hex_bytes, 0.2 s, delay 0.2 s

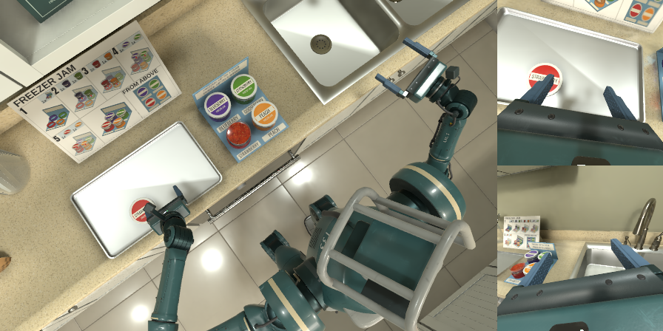R 396 945 441, -78 7 63, 61 -16 78, 110. L -261 1156 80, -39 74 54, 81 0 59, 94. Base. Camera 1239, 0 99 16, 100 0 0

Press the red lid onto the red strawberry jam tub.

8008008008008008000007DA6B5802800800800243800800800
